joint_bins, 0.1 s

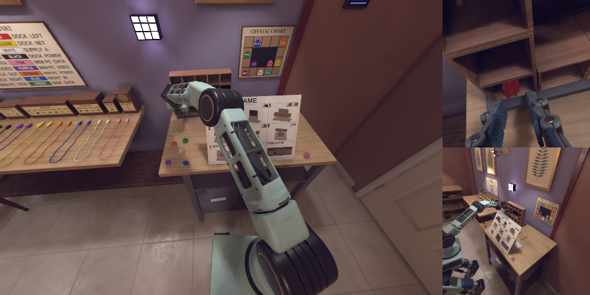R joints -24 61 21 54 -53 39 55, 754 395 52, 62 10 -78, 16 -99 0, 29. Torso joints 302. Base. Camera -2 137 586, 67 2 -74, 3 -100 0

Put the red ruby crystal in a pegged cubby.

128 127 128 129 128 129 128 54 128 128 128 128
